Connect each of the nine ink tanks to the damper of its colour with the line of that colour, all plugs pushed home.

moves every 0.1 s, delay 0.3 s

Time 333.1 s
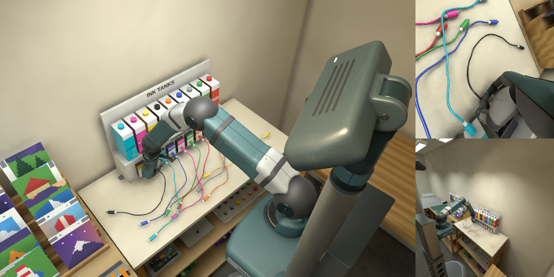C547 R446787473524578557439558446000t520537606i519552609m507545564e494661426

R491498510t499511495i503488492
hold
Rt498512494i502487491m500501499
R492498509
R497499504t498507496i502493494m500500501
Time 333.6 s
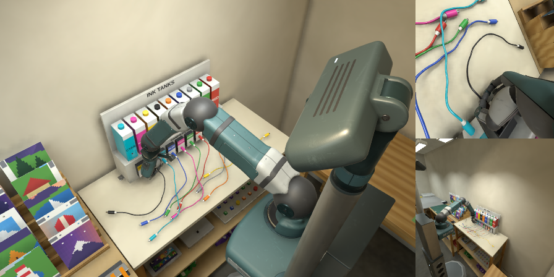C547 R446787473525578557439558446000t521537605i520552609m507544566e493662426

R501499499t497498500i500505498
R503500498t496490502i498513499m499498508
Rt497488503i497515500m499499508
Rm500500506
R500499500t500496499i499504500
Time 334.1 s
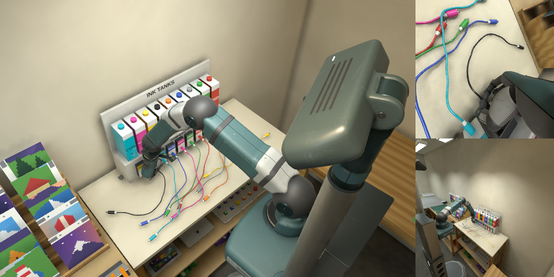C547 R446787473524578558438558447000t519537605i520555607m507544567e494661426

R500491497t500500499m500501501
R502481494
R510474496501503502500
R519472502501507503500
R529474509501511504500
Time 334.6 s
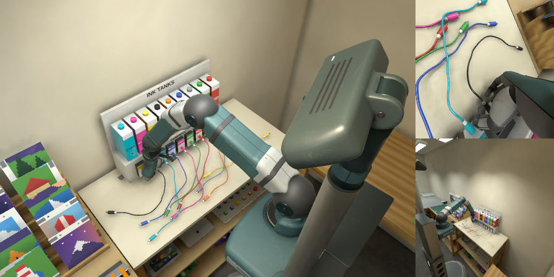C547 R447784472524578557438558447014t517526607i517568608m506543574e494659426

R536479515501514505500
R539485518502516505500
R540489519502516505500
R541492520502516505500
R541494522502517505500
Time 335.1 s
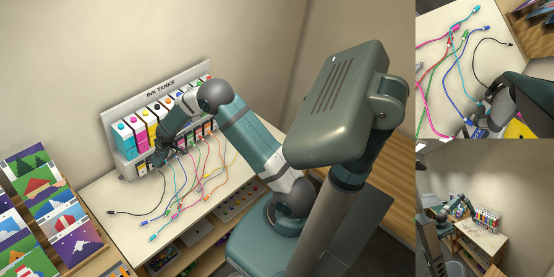C547 R461771475528579555425554461014t517527607i517568608m506544574e504644424

R540496522502517505500
R540498522502516505500
R540498522502516505500
R541499522502517505500
R541501521503517505500
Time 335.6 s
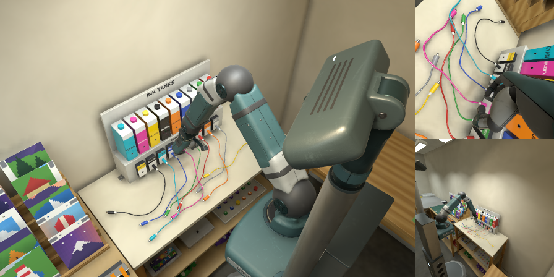C547 R482768485536580547412546488014t517527607i517568608m506544574e516637429

R541502522503516505500
R541503522503516505500
R541503522503516505500
R541504522503516505500
R542505522503516505500
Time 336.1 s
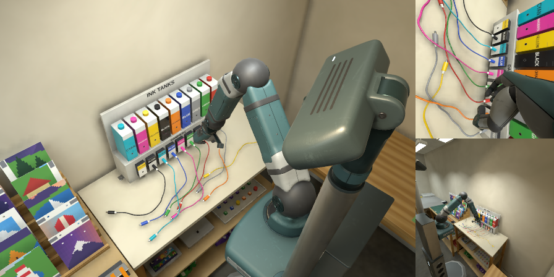C547 R504768496542582539409537519014t517527607i517568608m506544574e527636435

R542506523504516505500
R542506523504516505500
R543508522504516505500
R543509522505516505500
R544510522505516505500
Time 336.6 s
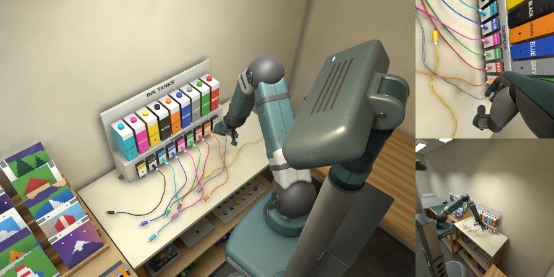C547 R524771507544584531415528546014t517527607i517568608m506544574e538639441

R544511523505515505500
R544513523505515505500
R544516522505515505500
R543518522506514505500
R541520521506513504500
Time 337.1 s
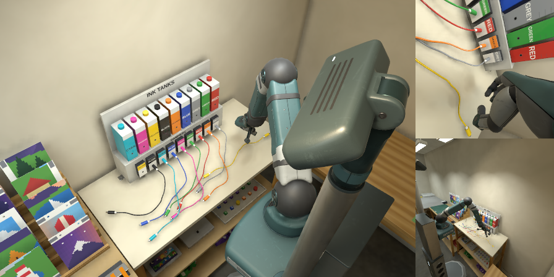C547 R549777520544587524433514573014t517527607i517568608m506544574e550646449

R533521517504511504500
R524520512503508503500
R515515507502504501500
R507510503502502500500
R502506501
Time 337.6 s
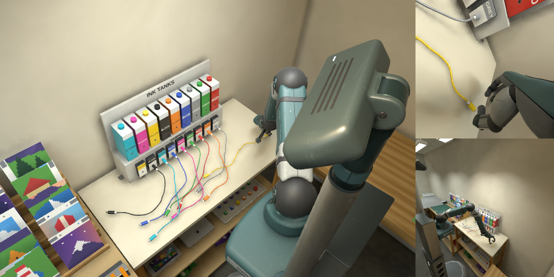C547 R570787530542588521452502588014t517527607i517568608m506544574e561658456

hold
hold
hold
R499506499
R499513498
R499515498
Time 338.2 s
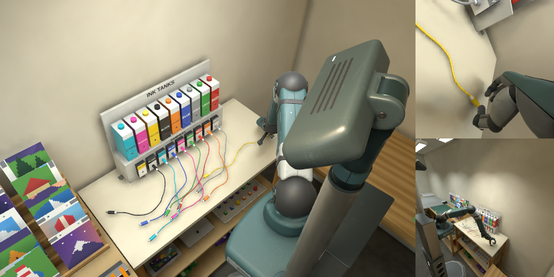C547 R573792532542588521455500589014t517527607i517568608m506544574e564664458

R500512499
R500509500
R500506500
R499504500499500500500
hold
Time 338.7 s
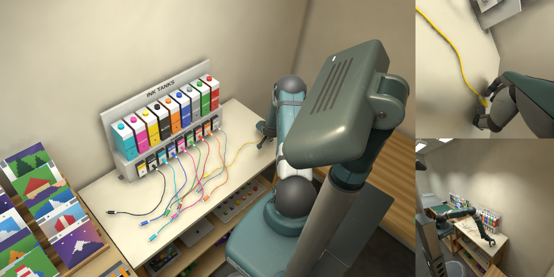C547 R572797531542588521455500589014t517527607i517568608m506544574e564669460

hold
R500503499t501505500i500496501
hold
hold
Ri501495500
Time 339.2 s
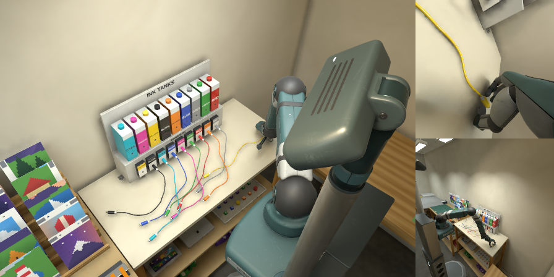C547 R572798531541589521455500589014t516527606i517567607m506544574e564670460

hold
Rt500501500i500495500
Rt500496500i500496501
Ri500496501
Ri500496501
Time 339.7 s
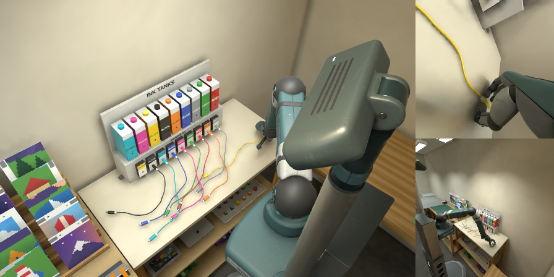C547 R572798532541588521455500589006t517532606i518562607m506544574e563670460

Ri500496501
Ri500496500
Ri500496500
Rt500503499i500498499
Rt501508497i501495497m500500497
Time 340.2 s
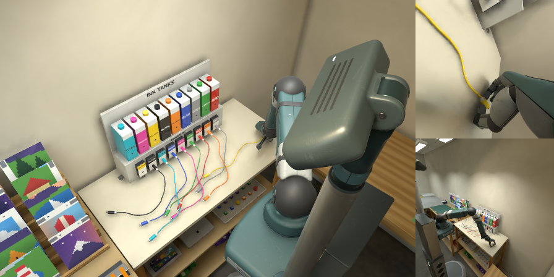C547 R572798532541588521455500589008t517528606i518558607m506544574e563670460

Rt501513495i502491495
Ri502490495m500500497
Rt501511496i502488495m500500497
Ri502488494m500500497
Rt501510495m500500497
